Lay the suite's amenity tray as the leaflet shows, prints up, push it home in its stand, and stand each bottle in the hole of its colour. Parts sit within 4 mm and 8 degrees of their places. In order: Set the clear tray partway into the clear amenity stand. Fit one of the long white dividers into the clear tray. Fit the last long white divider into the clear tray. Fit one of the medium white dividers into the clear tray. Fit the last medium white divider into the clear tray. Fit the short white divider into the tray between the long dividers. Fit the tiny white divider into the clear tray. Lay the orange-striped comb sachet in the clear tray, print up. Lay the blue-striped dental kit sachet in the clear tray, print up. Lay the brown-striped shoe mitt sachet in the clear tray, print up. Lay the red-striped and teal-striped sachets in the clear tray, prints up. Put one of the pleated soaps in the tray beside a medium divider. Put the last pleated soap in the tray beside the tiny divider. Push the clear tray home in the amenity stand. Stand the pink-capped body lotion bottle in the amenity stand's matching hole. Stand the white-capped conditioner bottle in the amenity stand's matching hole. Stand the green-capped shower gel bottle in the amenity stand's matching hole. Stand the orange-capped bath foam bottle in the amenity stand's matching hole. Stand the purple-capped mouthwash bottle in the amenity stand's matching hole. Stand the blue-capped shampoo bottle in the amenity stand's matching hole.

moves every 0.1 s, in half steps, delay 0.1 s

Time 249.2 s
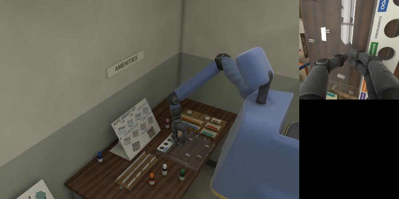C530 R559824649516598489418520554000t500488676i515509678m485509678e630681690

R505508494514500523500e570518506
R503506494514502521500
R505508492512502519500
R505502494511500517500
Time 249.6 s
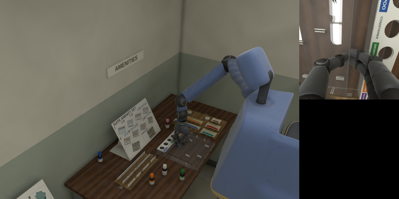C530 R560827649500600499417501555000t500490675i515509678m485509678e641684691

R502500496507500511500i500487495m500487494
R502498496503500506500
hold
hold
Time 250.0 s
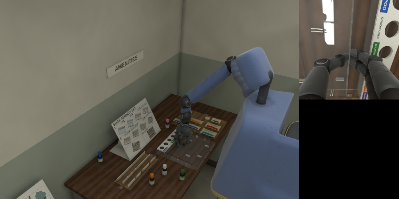C530 R560827649494600503417494555000t500490675i515509678m485509678e646685691

hold
R500498496502500502500t500512494i500493497m500493497
Rt500499500i500499500m500499500
Rt500499500i500501500m500501500
Rt500498500i500503500m500502500
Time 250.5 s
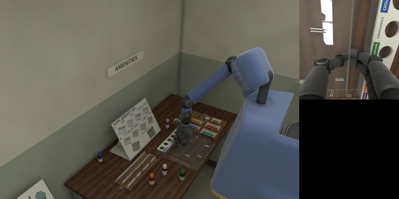C530 R560827649493600503417493555000t500489675i515510678m485510678e646686691

Rt500498500m500503500
hold
R500496498i500501500
Ri500502500m500502500
R500484498t500499501
R502464496t500498501e512480501
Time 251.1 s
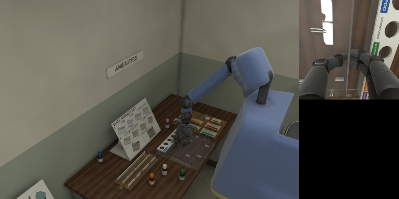C530 R560827649493600503417493555005t500486675i515514679m485514679e647685691

R502450496
R502452496
R502466496
hold
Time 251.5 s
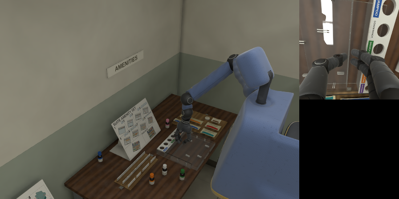C530 R560819649493600503417492555008t500484676i515515679m485515679e649681691

hold
hold
hold
R500496496t500492500i500508499m500508499
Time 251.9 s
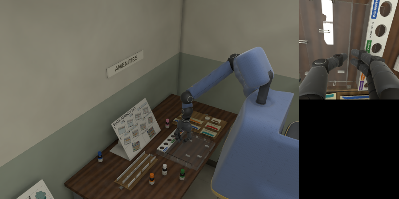C530 R560817649493600503417493555008t500484676i515515679m485515679e649681691

Rt500486500i500514499m500514499
Ri500512500m500512500
hold
hold
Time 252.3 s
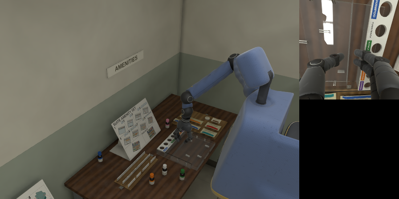C530 R560817649493600503417493555031t500473676i515526678m485526678e649681691

hold
R498484496500498500500i500501500
R495460494500492500500
R487454489500484500500
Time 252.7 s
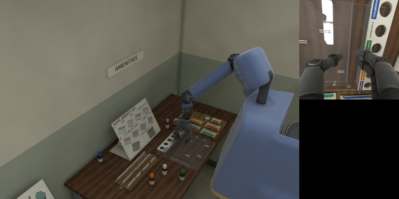C530 R560815648493600503416493554035t500470676i515528678m485528678e650679691

R477472484500472498500e478486500
R469492481500464498500e462492501
R463498483500462500500e462496501
R467498481500464500500e470498499
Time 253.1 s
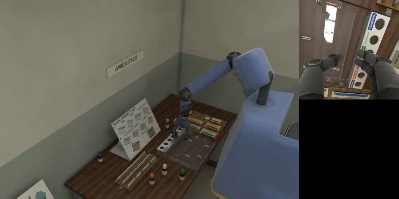C530 R556811646493600502408493538035t500470676i515528678m485528678e645677691

R470498479500462500500e468500499
R469496481500462500500e466500499
R467496481500462500500e466496497
R468498479500462502500e466498497
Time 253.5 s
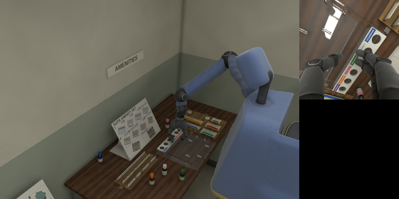C530 R548810642494600499400494507035t500470676i515528678m485528678e634675690

R468498479500462502500
R466494481500464502500
R470500479502464500500
R467496481502462500500
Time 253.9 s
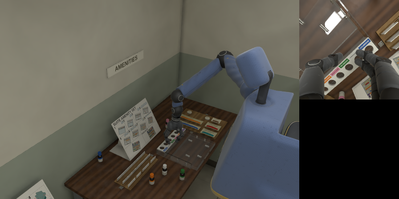C530 R540811638493600497402493480035t500470676i515528678m485528678e626675689

R467496481500462500500
R467498481500462500500e460496493
R467498481500462500500e460492493
R468496479500462500500e462492493
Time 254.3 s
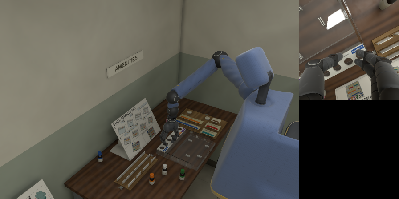C530 R533811635495600496412493453035t500470676i515528678m485528678e617674688

R468496479500462500500e464494493
R467498481500464500500e461494491
R466496481500464502500
R466496479502462502500
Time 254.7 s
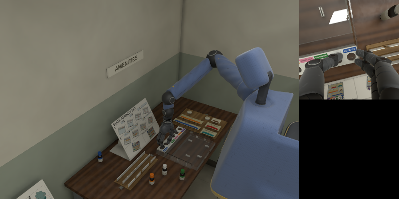C530 R526811631496600494428493430035t500470676i515528678m485528678e608672685

R468498479502462500500
R467496481500462500500
R467496481500462500500
R467498481500462500500e457494484
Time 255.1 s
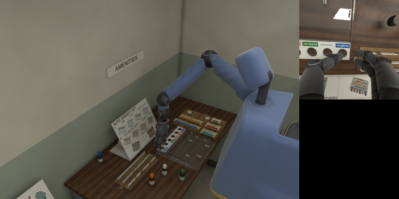C530 R519811627498600493451493413035t500470676i515528678m485528678e599671682

R468498479500462500500e457488484
R468496479500464502500
R467496481500464502500
R469498481500462500500
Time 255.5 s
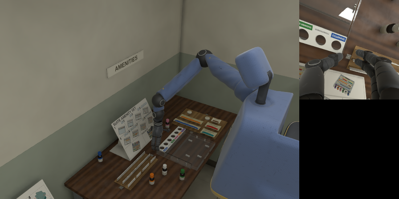C530 R513811624499600493474493404035t500470676i515528678m485528678e592669680

R467498481502462500500
R468498479502462500500
R468498479500462500500e458492478
R467496481500464502500e456490474
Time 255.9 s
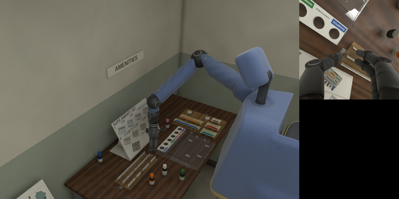C530 R505811620501600493505493400035t500470676i515528678m485528678e580667674

R468496479500462502500
R467496481500462500500
R467498481500462500500
R466498479502464502500
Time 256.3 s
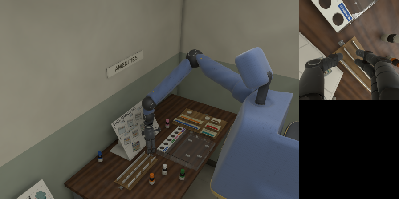C530 R499811617503600493530492405035t500470676i515528678m485528678e573665670

R468498479502464502500
R468496479500462500500
R467496481500462500500e455490466
R467498481500462500500
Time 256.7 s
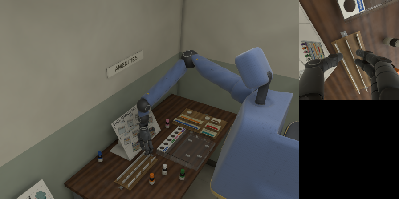C530 R491811613505600494558492419035t500470676i515528678m485528678e562663662

R468498479500462500500
R470498479500464502500
R473496484500468502500
R479502486502476500500
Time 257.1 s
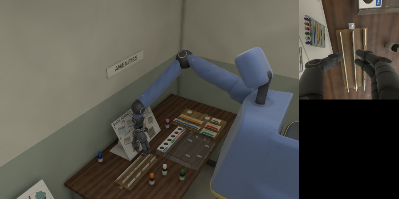C530 R484811609506600495578492437035t500470676i515528678m485528678e555661656

R487514491502486500500e483520488
R495516494500492500500e492528497
R500508498
hold
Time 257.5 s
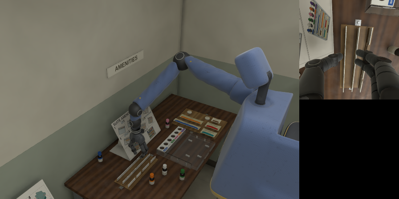C530 R481814608507600496584492446035t500470676i515528678m485528678e552664654

R500498496
hold
hold
hold
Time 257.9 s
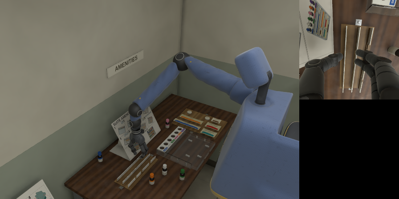C530 R481814608507600496584492446035t500470676i515528678m485528678e552664654

hold
R500498498
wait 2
R482510478t500503500i500496500m500496500
R463526459502502502500t500504500i500495500m500495500
R450538446t500504500i500495500m500495500
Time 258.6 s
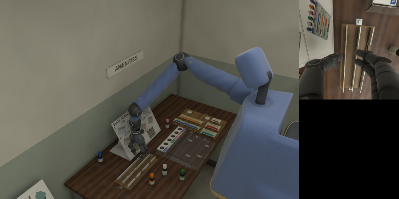C530 R479816605506600496583492446032t500472676i515527678m485526678e548667651

R448540445t500504500i500495500m500495500
R465538461t500504500i500495500m500495500
R486534479500502502500t500504500i500495500m500495500
R499520494t500504500i500495500m500495500
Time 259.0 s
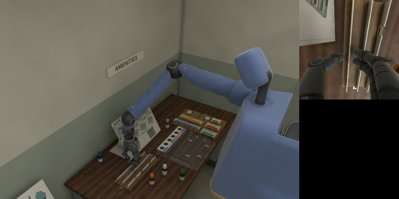C530 R470825596506600497583493445021t500477676i515521678m485520678e541675643

Rt500504501i500495500m500495500
Rt500504501i500495500m500495500
Rt500505500i500495500m500495500
Rt500506500i500495500m500494500
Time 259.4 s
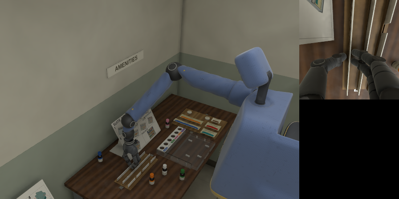C530 R470826596505600496583493444010t500482677i515515678m485514678e541676643

Rt500506500i500495500m500494500
Rt500505500i500494500m500499500
Rt500501499i500499499m500498499
Rt500508496i500493496m500492496
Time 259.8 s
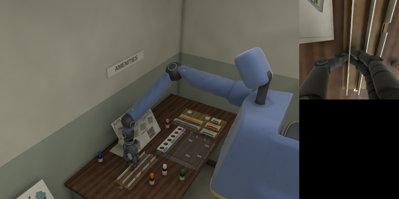C530 R470826596505600496583493444001t500488677i515511679m485511679e541676643

Rt500516492i500487494m500485494
Rt500520489i500483492m500481491
Rt500519490m500482492
R500492498
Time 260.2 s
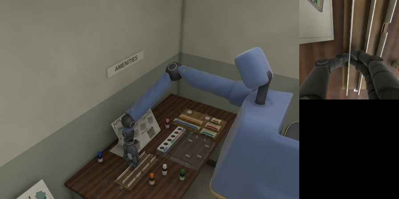C530 R470826596505600496583493444000t500490675i515510678m485510678e541676643

R500476498e500484500
R500454498e502468500
R508426501
R524412506
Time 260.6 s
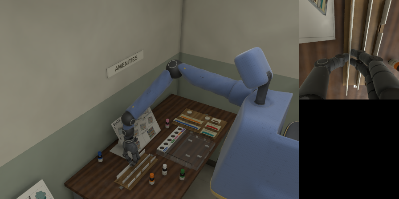C530 R470820596505600496583494444000t500490675i515510677m485509678e541672644

R556436521
R585470533e561472555
R601492543e569484560
R603496543e569490556
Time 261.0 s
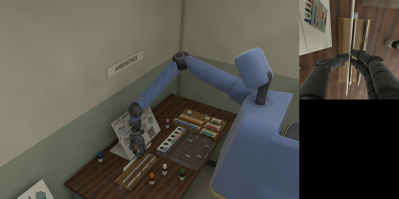C530 R486809603504600497583494444000t500490675i515510677m485509678e555661656

R603498541
R601498539
R603498541
R603498541e580494547
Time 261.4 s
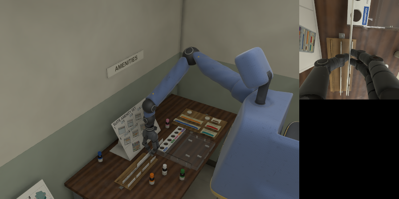C530 R505809611505600496583494444000t500490675i515510677m485509678e568659666

R603498543e584492545
R601496543e589494544
R601498541498500498500e591498540
R601498541
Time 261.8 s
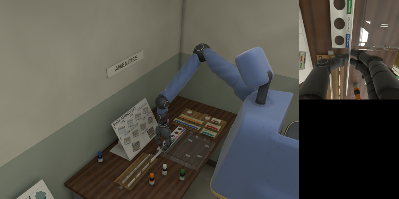C530 R527809621505600496583494444000t500490675i515510677m485509678e587657676

R601496543
R601498541
R601498541e604502527
R603498541e610498524
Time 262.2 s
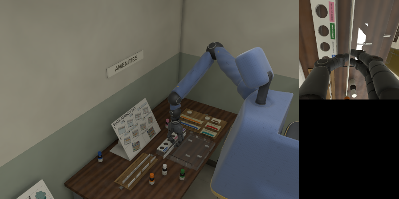C530 R551810632505600495583493444000t500490675i515510677m485509678e615657686

R599496541
R591502538
R564520526e575534511
R535538513e547554510
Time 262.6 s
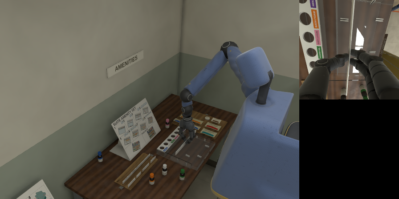C530 R568810640505600495583493444000t500490675i515510677m485509678e634658689

R512542503e525562508
R502536500502500498500e514560505
R500520496e508540503
Re508516501
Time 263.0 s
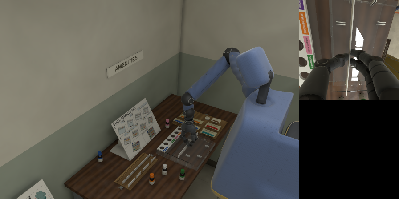C530 R571819641506600495583492445000t500490675i515510677m485509678e640669690

hold
hold
R500496498
hold
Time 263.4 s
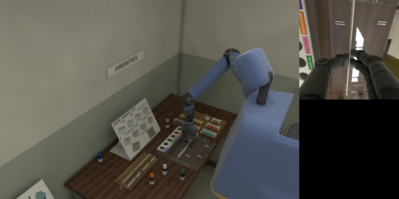C530 R571819641506600496583493444000t500490675i515510677m485509678e641671691

R500500498
R500502500500498498500e500516500
R498502502e502520500
R496502502e508522501
R498502500502500500500e512524501
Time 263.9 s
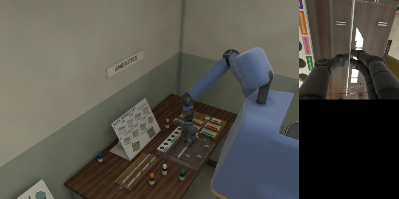C530 R571820642507600496583492445000t500490675i515510677m485509678e641674691

R502500496e514522501
R503502494e514522501
R498500498e512520503
R498502498e512520499
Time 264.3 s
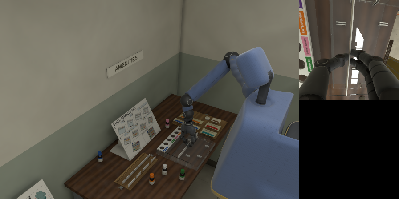C530 R571821642507600496583492445000t500490675i515510677m485509678e642678691

R501502494e516522501
R501500492e516520501
R498500496500498500500e512524499
R498500496
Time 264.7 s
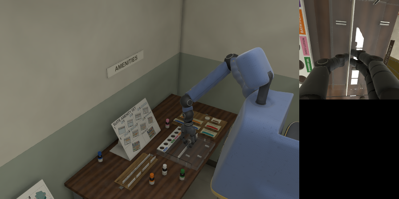C530 R571822641507600496583492445000t500490675i515510677m485509678e644682691

R501502494498502502500
R500500496
R500500498500500500500
R500502500500498500500
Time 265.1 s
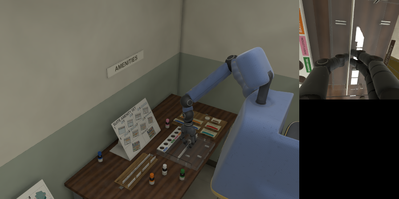C530 R571823641507600495583492445000t500490675i515510677m485509678e645683691

R500504500
R502512498
R502522498500502502500
R502522498
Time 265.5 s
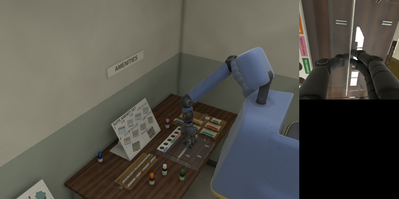C530 R571824641507600495584492446000t500490675i515510677m485509678e645684691

hold
Rt500517491i500483492m500482491
hold
hold
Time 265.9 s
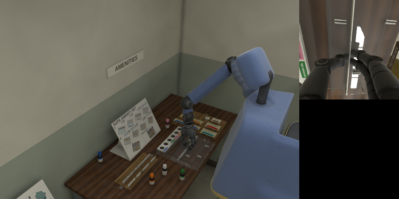C530 R571827642506600495583492445000t500490675i515509677m485509678e646686691

Rt500509496i500491496m500491496
Rt500501500i500500501m500500501
Rt500499500i500502500m500502500
Rt500497500i500503500m500503500
Rt500496499i500503499m500503499
Rt500491500i500508500m500509500
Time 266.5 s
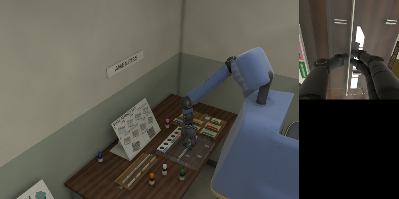C530 R571828642506600495583492445004t500487675i515513677m485513678e646686691

Rt500484501i500515500m500516500
hold
hold
Rt500495500
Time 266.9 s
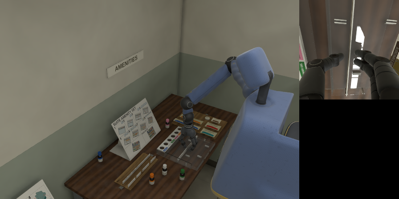C530 R571827642506600495583492445031t500473676i515526678m485527678e646686691

Rt500496501i500502501
hold
R500484498
R500456498
R489430491t500501500
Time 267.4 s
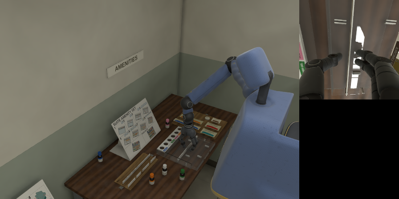C530 R571825642506600495583492445037t500469677i515529678m485528678e647684691

R467416483e482462500
R440432471e442468499
R415464459e404482496
R400490451
